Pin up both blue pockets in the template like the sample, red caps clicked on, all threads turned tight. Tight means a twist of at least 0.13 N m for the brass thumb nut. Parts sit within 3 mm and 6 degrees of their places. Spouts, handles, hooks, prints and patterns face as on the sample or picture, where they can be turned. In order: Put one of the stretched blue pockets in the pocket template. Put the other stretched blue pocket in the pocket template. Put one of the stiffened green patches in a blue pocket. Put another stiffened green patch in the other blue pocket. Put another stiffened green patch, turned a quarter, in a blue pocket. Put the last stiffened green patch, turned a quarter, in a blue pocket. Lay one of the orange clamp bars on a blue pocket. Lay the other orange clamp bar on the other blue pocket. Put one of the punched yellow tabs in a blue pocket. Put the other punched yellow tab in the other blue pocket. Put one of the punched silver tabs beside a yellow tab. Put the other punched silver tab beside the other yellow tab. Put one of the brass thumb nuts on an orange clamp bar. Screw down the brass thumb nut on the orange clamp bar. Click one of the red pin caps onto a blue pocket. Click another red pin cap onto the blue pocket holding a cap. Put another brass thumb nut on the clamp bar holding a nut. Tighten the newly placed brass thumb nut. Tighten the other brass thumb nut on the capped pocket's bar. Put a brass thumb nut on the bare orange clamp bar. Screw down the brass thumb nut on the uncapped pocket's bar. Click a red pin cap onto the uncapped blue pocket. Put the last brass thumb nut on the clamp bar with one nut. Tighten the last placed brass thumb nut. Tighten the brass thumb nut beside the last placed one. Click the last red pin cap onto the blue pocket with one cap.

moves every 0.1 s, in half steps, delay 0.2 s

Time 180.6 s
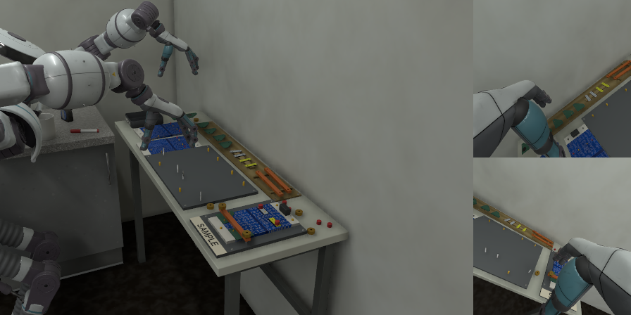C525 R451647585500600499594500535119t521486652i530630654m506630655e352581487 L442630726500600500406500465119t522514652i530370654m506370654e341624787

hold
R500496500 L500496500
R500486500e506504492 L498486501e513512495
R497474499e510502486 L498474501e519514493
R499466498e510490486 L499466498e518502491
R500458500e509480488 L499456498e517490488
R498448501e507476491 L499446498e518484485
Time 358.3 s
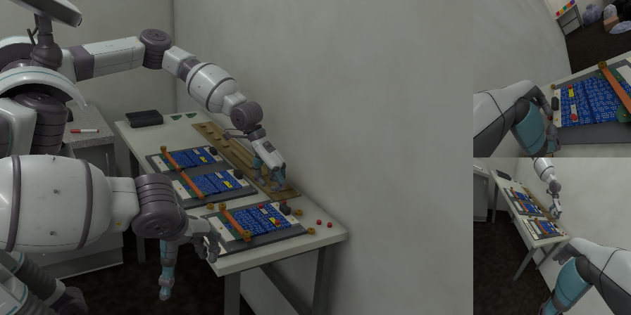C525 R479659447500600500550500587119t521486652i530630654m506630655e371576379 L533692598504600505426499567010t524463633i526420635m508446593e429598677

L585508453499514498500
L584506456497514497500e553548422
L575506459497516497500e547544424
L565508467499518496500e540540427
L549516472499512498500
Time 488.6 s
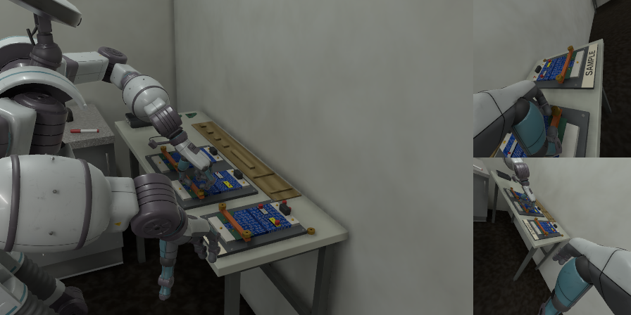C525 R479659447500600500550500587119t521486652i530630654m506630655e371576379 L470699610499599511406496533015t524467633i526419634m509445593e380618704

L481506477
L473508490i499494503
L472508504i499495503
L478508521
L489510529i499499502
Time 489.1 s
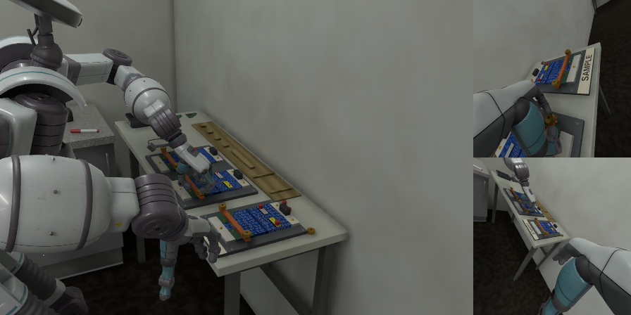C525 R479659447500600500550500587119t521486652i530630654m506630655e370576379 L469699604500599511406496533017t524467633i525415636m509445593e383620702

L505510532i499499502
L521510529i499499502e501488502
L530508513
L530508496
L521508482i499494502
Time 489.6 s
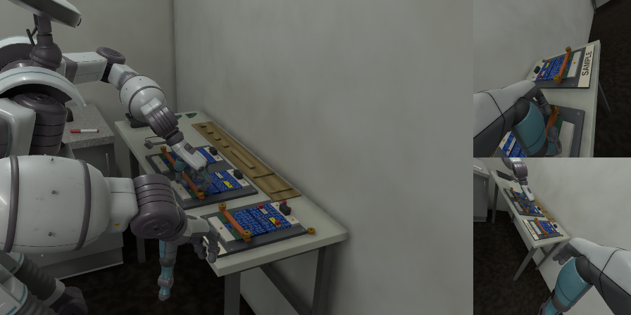C525 R479659447500600500550500587119t521486652i530630654m506630655e370576379 L467699610500599511406496533016t524467633i526418635m509445593e378618704

L510508473
L494508472i498493503
L481506477
L473506490
L471508502
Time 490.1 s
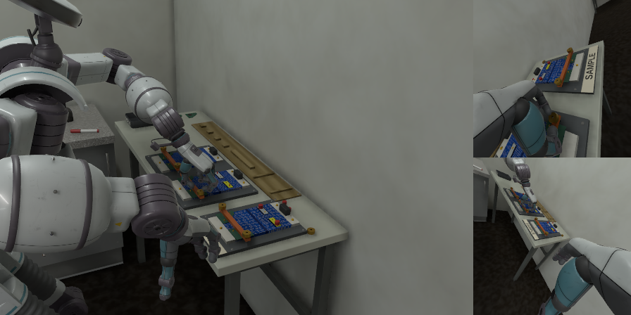C525 R479659447500600500550500587119t521486652i530630654m506630655e371576379 L471699606499599511406496532015t524467633i526418635m509445593e384620702

L480510516i499497502
L492510524e483488506
L499508522i500500501e492488503
L505504513
L513500506i499500501
